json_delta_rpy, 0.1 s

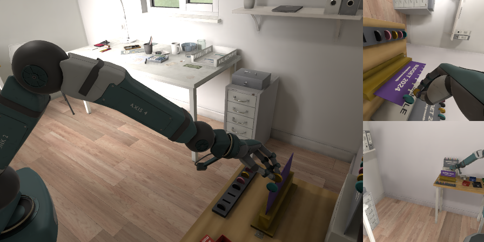R 662 -346 177, 26 -75 -60, 95 31 2, 1, tips 15 39 124, 21 55 125, 4 55 125. Base. Camera 193 -616 659, 48 70 -52, 80 -59 -5

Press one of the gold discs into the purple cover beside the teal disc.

{"arm": {"position": {"x": -1.0, "y": 0.2, "z": -2.8}, "rotation": {"roll": -2.0, "pitch": 0.1, "yaw": 1.1}, "grip": 0.00, "thumb": {"thumb_x": -0.1, "thumb_y": 1.1, "thumb_z": 0.0}}}
